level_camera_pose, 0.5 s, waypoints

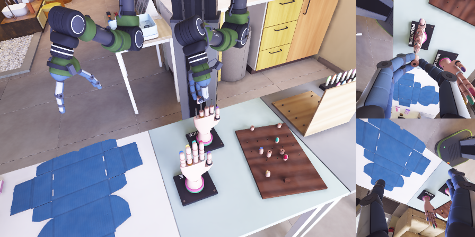R -378 439 576, 0 100 1, 57 0 82, 126, tips 0 -75 146, 12 74 147, -12 74 147. L 27 514 612, -5 99 12, 40 12 -91, 5, tips 0 13 145, 12 -10 146, -12 -10 146. Base. Camera 792, -7 71 70, 100 10 0
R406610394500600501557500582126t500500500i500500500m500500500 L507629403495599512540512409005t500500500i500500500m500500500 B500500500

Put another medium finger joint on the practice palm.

L509630405497599510540510409000t500491497i500507497m500507498
